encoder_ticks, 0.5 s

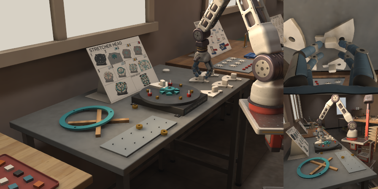R joints 55 25 119 -17 33 -8, 544 -423 43, -9 -15 -98, 84 -54 1, 41, tips 18 -29 147, 18 29 147, -18 29 147, -18 -29 147. Torso joints 373. Base. Camera 771 1427 584, 7 -94 -34, -100 -7 -2
2672,2334,3398,1854,2426,1956,41,18,-29,147,18,29,147,-18,29,147,-18,-29,147,373,0,0,2048

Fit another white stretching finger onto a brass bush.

2672,2338,3400,1851,2420,1960,32,18,-23,147,18,24,147,-18,24,147,-18,-23,147,373,0,0,2048
